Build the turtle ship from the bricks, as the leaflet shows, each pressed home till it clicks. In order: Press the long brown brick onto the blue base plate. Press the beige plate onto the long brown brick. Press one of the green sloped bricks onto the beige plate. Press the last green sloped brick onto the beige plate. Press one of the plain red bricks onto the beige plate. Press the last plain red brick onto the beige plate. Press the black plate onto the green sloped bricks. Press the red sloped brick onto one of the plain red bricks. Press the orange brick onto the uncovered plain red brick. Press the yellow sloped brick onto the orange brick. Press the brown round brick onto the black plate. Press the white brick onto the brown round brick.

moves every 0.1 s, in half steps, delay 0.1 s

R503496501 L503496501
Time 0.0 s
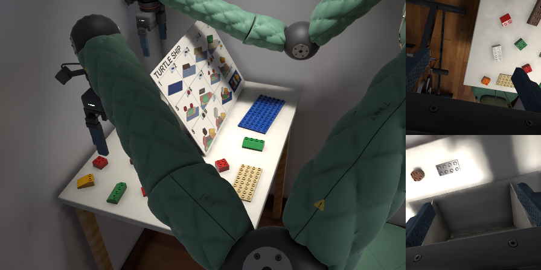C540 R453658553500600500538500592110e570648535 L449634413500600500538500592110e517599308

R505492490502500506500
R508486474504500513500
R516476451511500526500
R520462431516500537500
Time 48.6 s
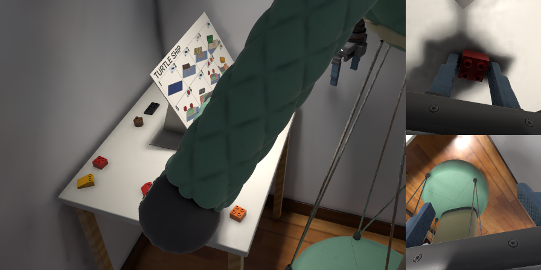C540 R601674522500600500570500571110e712634465 L503708462500600500593500538031e486613344

hold
hold
L502494499
L502480499e488492502
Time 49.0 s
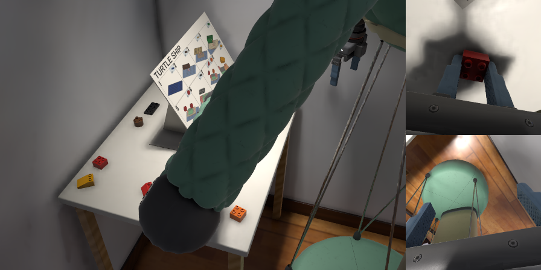C540 R601674522500600500570500571110e712634465 L504708462501600500593500538030e486613344

L503464503
L509446516501508502500
L521436533500516500500
L536450558498528501500
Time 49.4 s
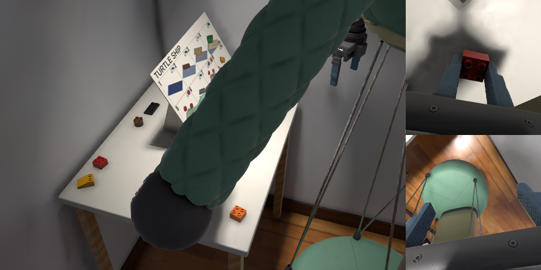C540 R601674522500600500571500571110e712634465 L506698465500600500595500532030e483612346

L546474578498538501500
L552484588500542500500
L551486586500540500500
L553486586500542500500
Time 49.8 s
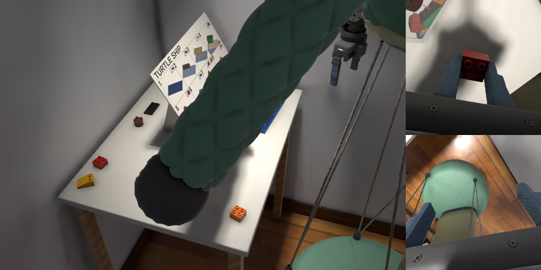C540 R601675522500600500570500571110e712634465 L516693483500600500600500504030e482619364

L553484586500542500500
L553484586500542500500e497516602
L553484586500540500500e498512604
L550486583500540500500
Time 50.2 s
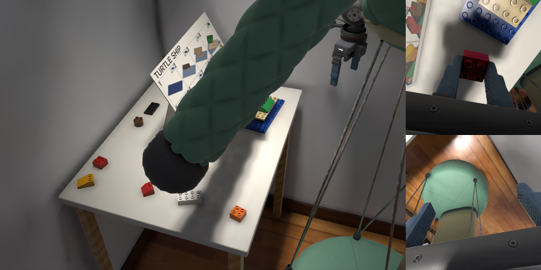C540 R601674522500600500570500571110e713634465 L526691501500600499596500473030e482623385

L546490576502538499500
L532504555502526499500
L517516528500514500500
L509514510
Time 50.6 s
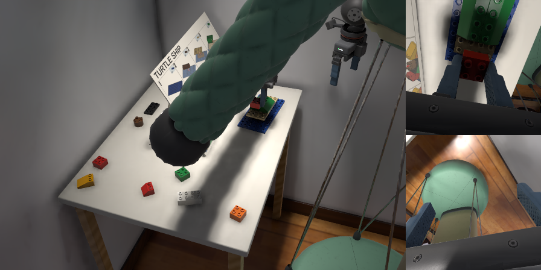C540 R601675523500600500570500571110e713634465 L533692514500600499589500454030e484624399

hold
hold
hold
hold
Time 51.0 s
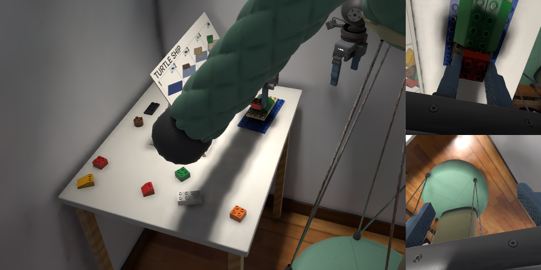C540 R601675522500600500571500571110e713634465 L534692514500600500588500453030e484624400

hold
L499498498
L499498496
hold
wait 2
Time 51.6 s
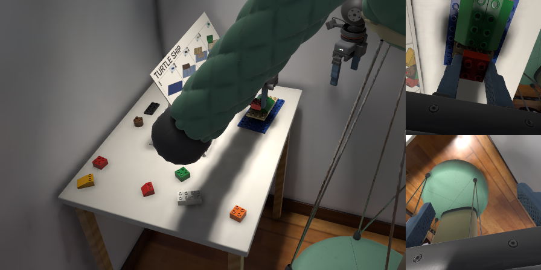C540 R601675522500600500571500571110e713634465 L534693514500600500589500454030e484624400

L500508500
L499520498
L501526497
L501526497
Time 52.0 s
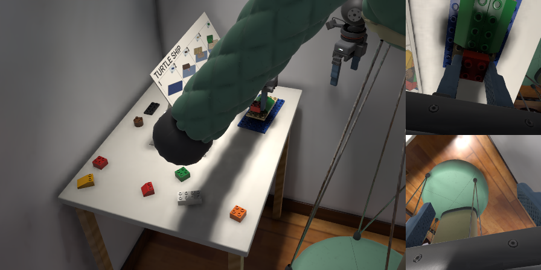C540 R601675522500600500570500571110e713634465 L533696514500600499589500453030e485625399

L502518499
L503508501
hold
L498500501
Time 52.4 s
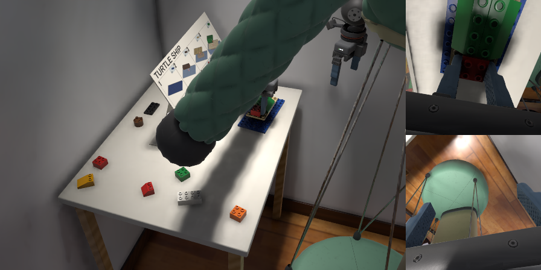C540 R601675522500600500570500571110e713634465 L534699514500600500589500454030e486626400

L499500498
L501502497
L503508497
L501516497
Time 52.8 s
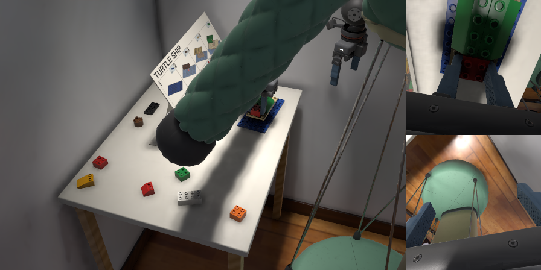C540 R601675522500600500570500571110e713634465 L534700514500600500589500454030e486626400

L501524497
L501528497
hold
hold
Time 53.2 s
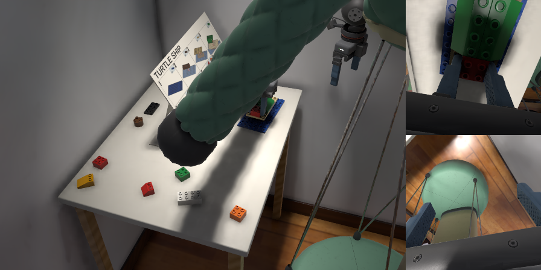C540 R602674522500600500570500571110e712634465 L534700514500600500589500453030e486626400

L501516497
L501504497
L501500497
L501498497500500500515
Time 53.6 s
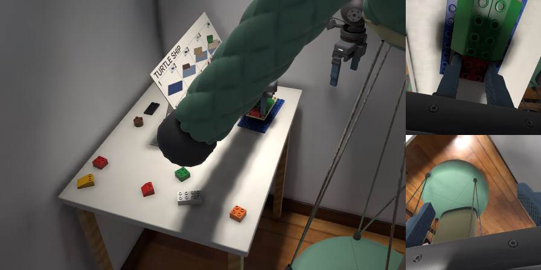C540 R601675523500600500571500571110e712634465 L534700514500600499589500453030e486626400

hold
hold
L501496497
L501494497
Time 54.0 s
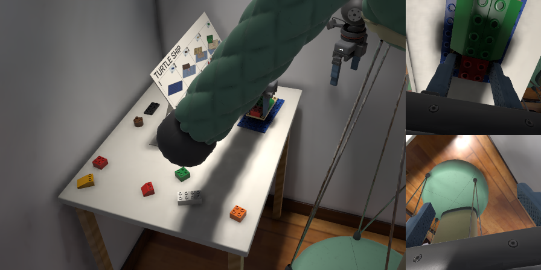C540 R601674522500600500571500571110e713634465 L534700514500600499589500453045e486626400

L499478498
L496460495500498500508
L477446480500492500500
L455444460500484500500
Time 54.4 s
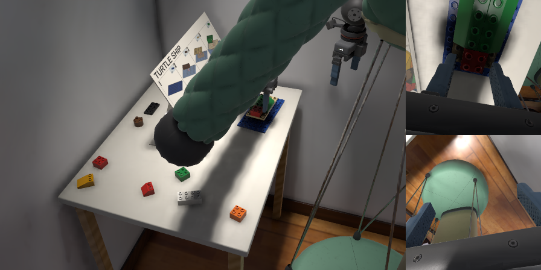C540 R601675523500600500570500571110e713634465 L531693512500600499590500456053e484624397

L437458443500476500500e466472433
L428472433500472500500e468470422
L420478427500470500500e470468415
L422480429500470500500e475468418
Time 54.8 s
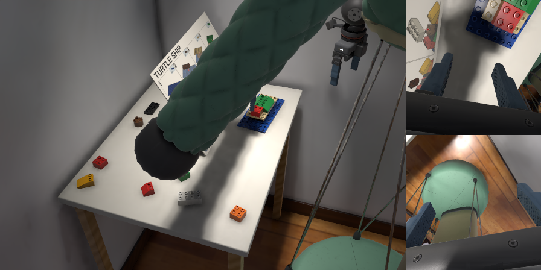C540 R601674522500600500571500571110e713634465 L517686499500600500597500474053e477618381

L420480429500468500500e477464415
L421478433501470502500
L420478429501470502500
L420478429500470500500
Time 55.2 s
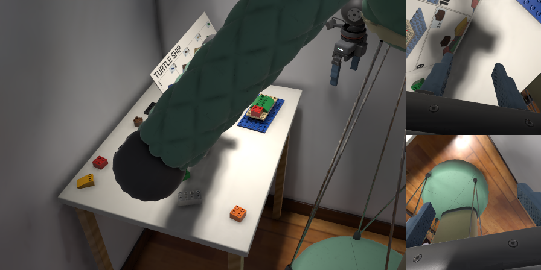C540 R601674522500600500571500571110e713634465 L499682484500600500600500497053e472609362

L423480430500470500500
L423478432500470500500
L423478430498470501500
L421478431498470501500
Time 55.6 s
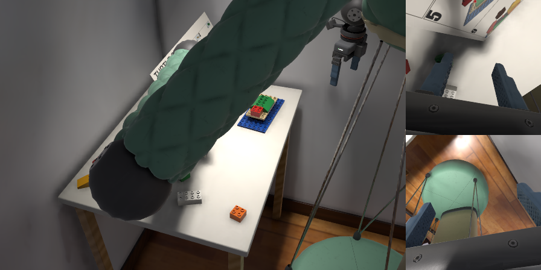C540 R601674522500600500570500571110e713634465 L481677469500600500598500520053e469599346

L420482440500468500500
L409484447500466500500
L402492463500466500500e486462475
L399502480501466502500
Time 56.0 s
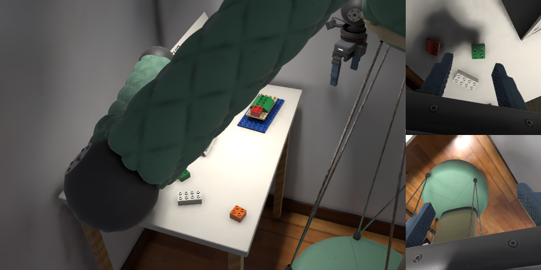C540 R601674522500600500571500571110e713634465 L465675458501600500592499540053e468591337

L398510502501466502500
L399514518500468500500
L402518528500470500500
L403522531499470503500
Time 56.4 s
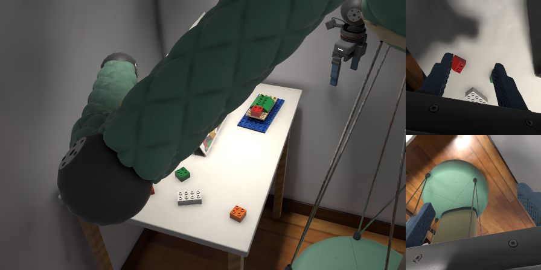C540 R601674522500600500570500571110e713634465 L439679460501600500577499564053e465591341

L407534532499468503500
L413540530501470502500
L419550528501470502500
L428556525501472502500
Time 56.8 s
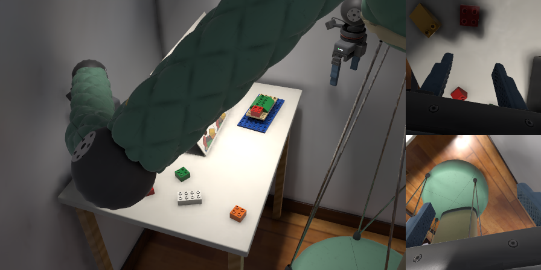C540 R601674522500600500570500571110e713634465 L420688467501600500561500580053e465598354

L451552518501482502500
L477538507501492502500
L495522504
hold
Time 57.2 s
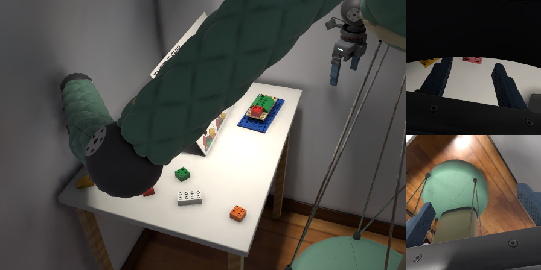C540 R601675522500600500570500571110e713633465 L412697469501600500553499585053e466603361

hold
hold
hold
hold
hold
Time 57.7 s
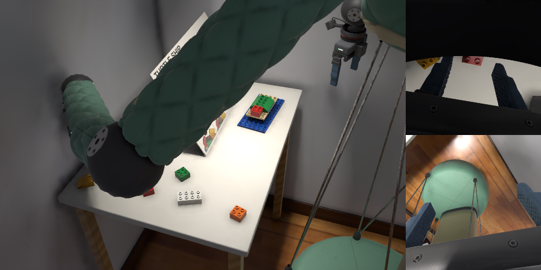C540 R601674522500600500571500571110e713633465 L412697469500600500553500585053e467603362

L504496501
hold
L503496501
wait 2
L502508499498498501500
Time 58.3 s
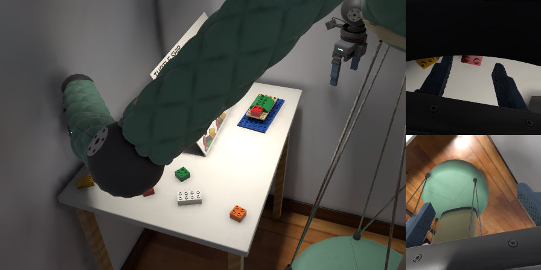C540 R601674522500600500570500571110e713633465 L413697470500600500553500585053e467603362

L502520499
L503532501
L502536499
L502534499
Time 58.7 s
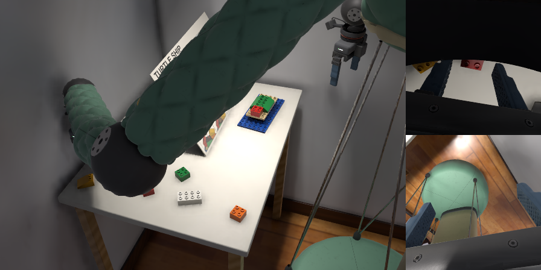C540 R601674522500600500570500571110e713634465 L413703470500600500552500585053e468606365

L502524499500500500460e501506516
L502510499500500500460
L502500499501500502460
L503496501501500502460
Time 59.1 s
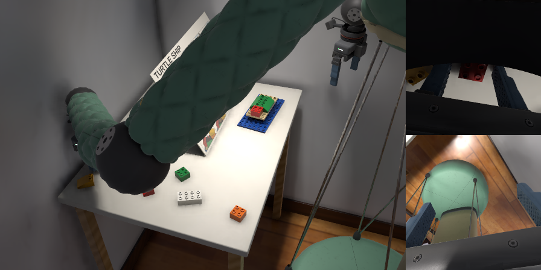C540 R601674522500600500570500571110e713633465 L412708469500600500553500585034e468606366

L503496501500500500490
L503496501500500500490
L502492499500500500490
L502478499
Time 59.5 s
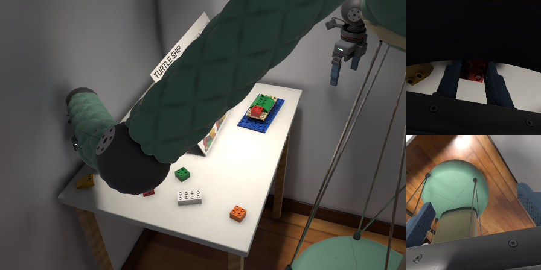C540 R601674522500600500570500571110e713634465 L412708470500600500553500585030e468606366

L504458499500502500500
L521436493500512500500
L542424486500524500500
L567430478500538500500
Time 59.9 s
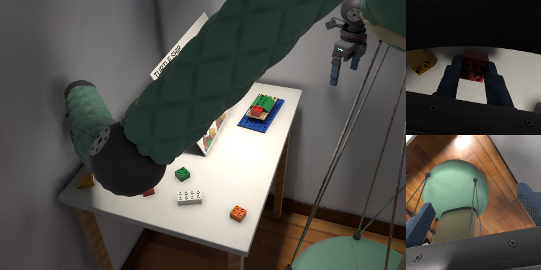C540 R601674522500600500570500571110e713633465 L415698469500600500558500582030e466602359

L588444472499550498500
L595452469499554498500
L598452470499556498500
L596454473500556500500
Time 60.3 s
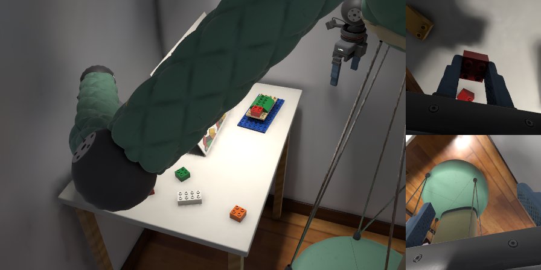C540 R601674522500600500570500571110e713633465 L430688464500600500580500560030e465595348

L599456476500556500500
L603462488499554498500
L604466502499552498500
L604472517499548498500e494498508
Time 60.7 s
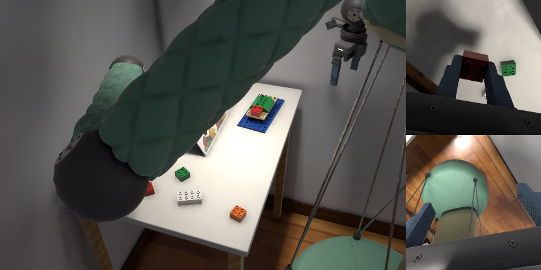C540 R601674522500600500571500571110e713634465 L454678459500600500598500519030e464588339

L603480532500542500500
L598488548500536500500
L594496558500530500500
L585502567500522500500
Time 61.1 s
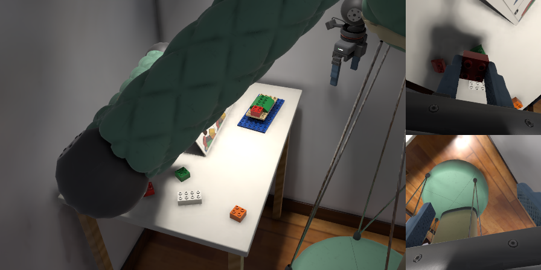C540 R601674522500600500571500571110e713634465 L473675465500600500600500492030e464591343

L580506573500518500500
L580508577500518500500
L578508578500516500500
L580508577500516500500
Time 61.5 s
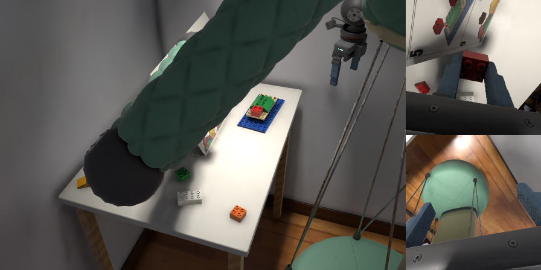C540 R601674522500600500570500571110e713634465 L492677482500600500597500475030e469606363

L577508574500516500500
L577510576500516500500
L577510576500516500500
L580510577500514500500e526536593
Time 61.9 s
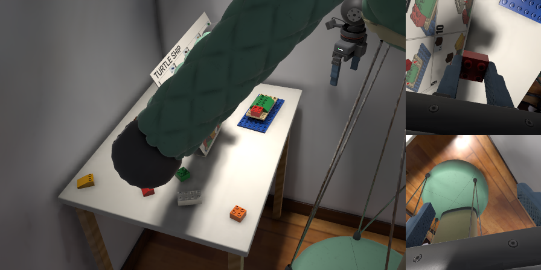C540 R601674522500600500570500571110e713634465 L506679497500600500594500465030e472613376

L575510575500512500500
L577514576502510499500
L574516573502508499500
L574518573
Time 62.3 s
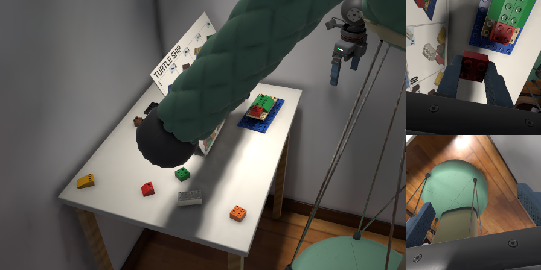C540 R601675522500600500570500571110e713634465 L524683515500600500590500456030e481622400

L577520574500502500500
L574520573
L568520566
L548526543
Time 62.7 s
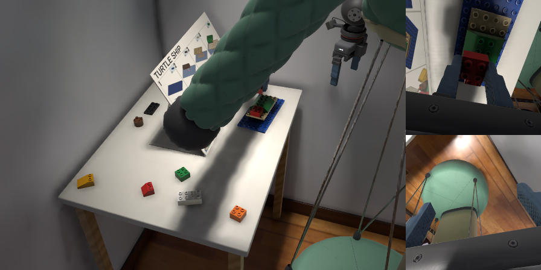C540 R601675522500600500570500571110e713634465 L538687530500600499589499454030e490627414

L524528522
L508518506502502499500
hold
hold
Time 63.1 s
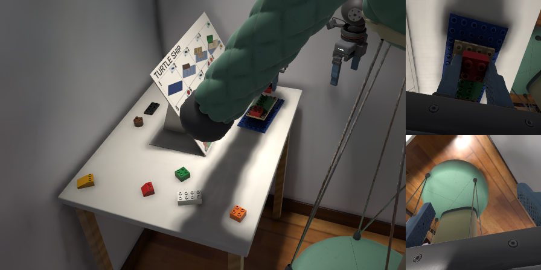C540 R602675523500600500570500571110e713634465 L545692536500600500589500454030e496629421

hold
hold
hold
L499498496
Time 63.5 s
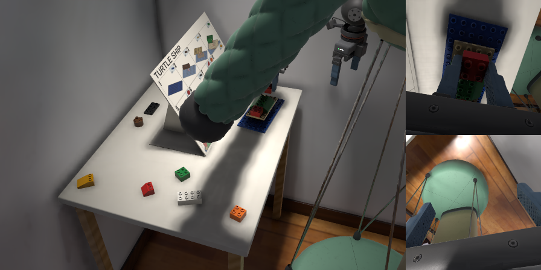C540 R601675523500600500571500571110e713634465 L545692536500600500589500454030e496629421

hold
hold
hold
L501508497
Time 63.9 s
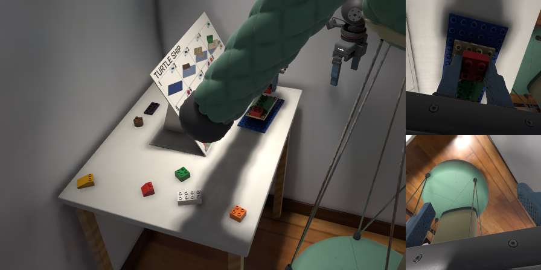C540 R601675523500600500571500571110e713634465 L545692536500600500589500454030e496629420

L501518497
L499524496
L499522496
L499516496
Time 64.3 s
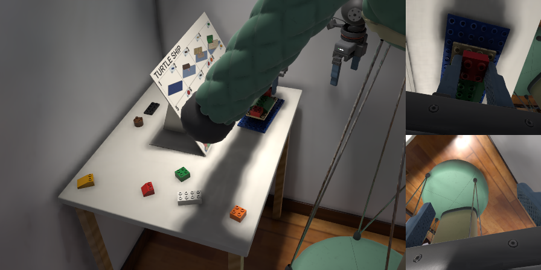C540 R602675523500600500570500571110e713634465 L545697536500600500589500454030e497630420

L499508498
L499502496
L503498495
L501498497
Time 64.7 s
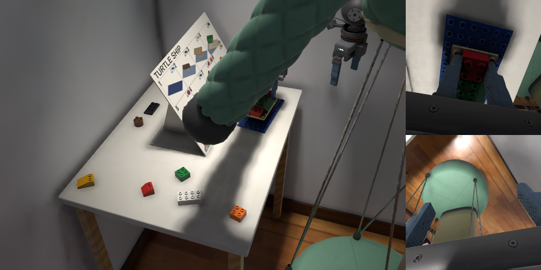C540 R601675523500600500570500571110e713634465 L545699536500600500589500454030e497630420

L498500501
L497506499
L499514498
L499522496
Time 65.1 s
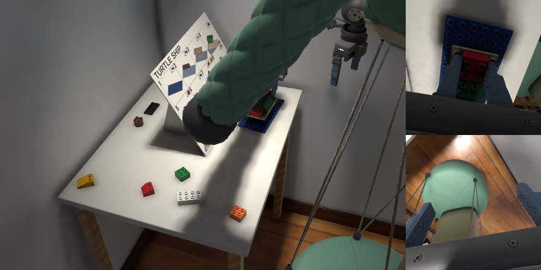C540 R602675522500600500570500571110e713634465 L545699536500600500589500454030e498631420

L499524496
L499526496
hold
hold
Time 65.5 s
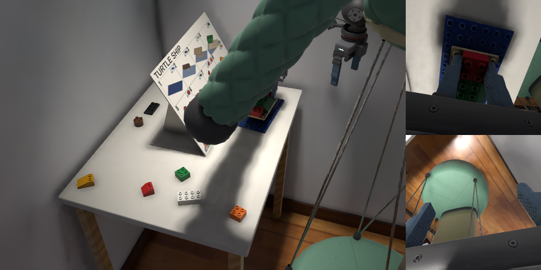C540 R602675522500600500570500571110e712634465 L545700536500600500589500454030e498630420

L499514496
L499504496e494496502
L499500496
L501498496501500502515
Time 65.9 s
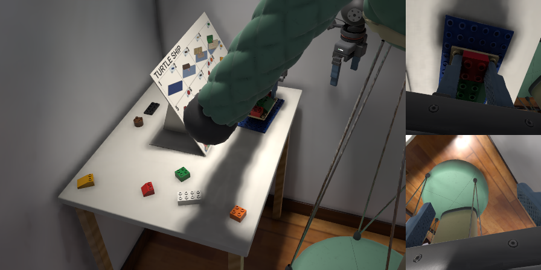C540 R601675523500600500571500571110e712634465 L545700536500600500589500454030e497630420

hold
L501498496
hold
L499494498
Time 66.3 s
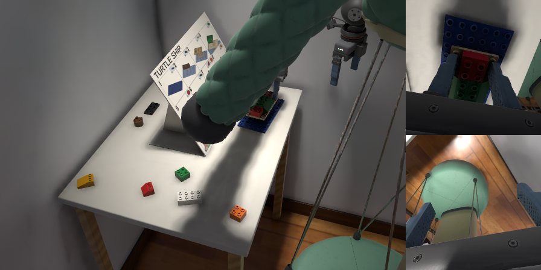C540 R601675522500600500571500571110e713633465 L545700536500600500589500454045e497630420

L499478498
L499462498
L499454498
L501456497
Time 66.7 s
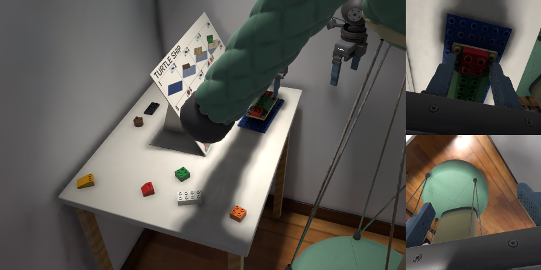C540 R601675523500600500570500571110e713633465 L545695536500600500589500454045e495629420

L501470497
hold
hold
hold
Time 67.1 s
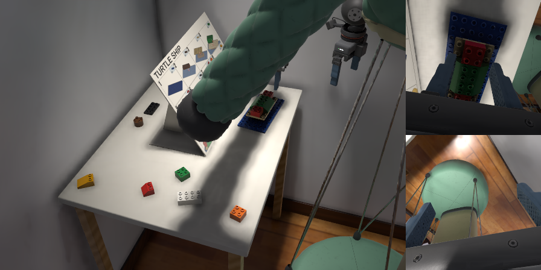C540 R601675522500600500570500571110e713633465 L545690536500600500589500454045e495629420

hold
Le487490511
Le465474522
Le451460531
Le450456533
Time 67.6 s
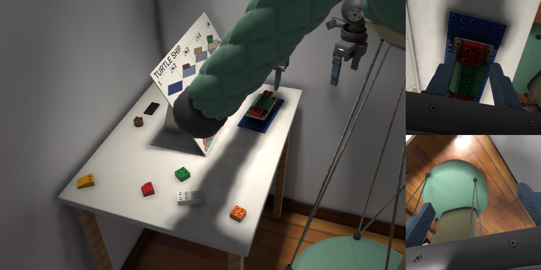C540 R602675522500600500571500571110e713634465 L545690536499600500589501454045e488624424

Le452454534
Le455452538
Le456450539
Le459450541
